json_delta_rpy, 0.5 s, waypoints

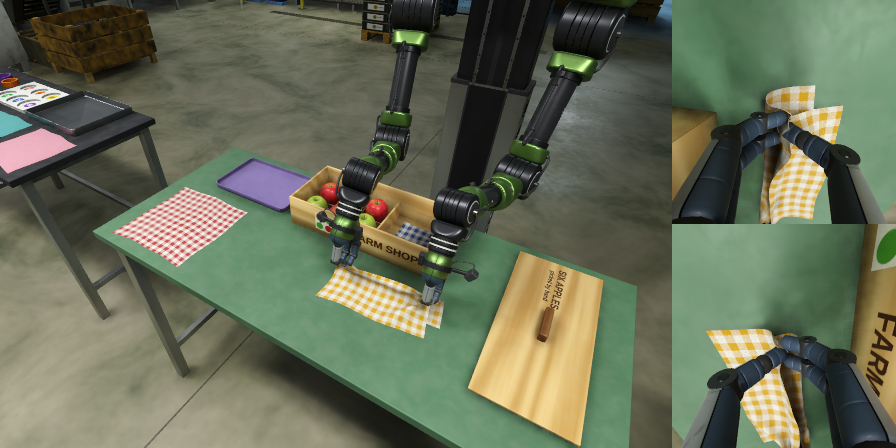R 638 -117 46, -2 0 -100, -100 3 2, 0, tips 0 -5 141, 12 5 144, -12 6 144. L 639 115 47, -2 0 -100, 100 5 -2, 0, tips 0 5 141, 12 -6 144, -12 -8 144. Base. Camera 1264 244 772, -65 -41 -64, -53 85 0

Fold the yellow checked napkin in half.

{"right": {"position": {"x": -25.0, "y": -0.1, "z": -22.9}, "rotation": {"roll": 0.0, "pitch": 0.1, "yaw": 0.0}, "thumb": {"thumb_x": 0.0, "thumb_y": 13.8, "thumb_z": -7.5}, "index": {"index_x": 0.0, "index_y": -11.1, "index_z": -5.2}, "middle": {"middle_x": 0.0, "middle_y": -11.9, "middle_z": -5.5}}, "left": {"position": {"x": -25.2, "y": 0.2, "z": -22.0}, "thumb": {"thumb_x": 0.0, "thumb_y": -13.2, "thumb_z": -7.4}, "index": {"index_x": 0.0, "index_y": 12.9, "index_z": -6.0}, "middle": {"middle_x": 0.0, "middle_y": 13.1, "middle_z": -6.1}}}
